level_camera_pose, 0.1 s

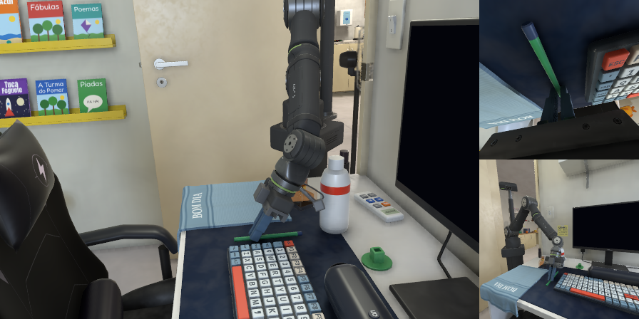R 12 445 748, -50 86 -5, 9 0 -100, 8. Camera 464, -2 33 94, 100 5 0
R503611437450586495509500400008

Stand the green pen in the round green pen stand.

R505608436454589495508499400000
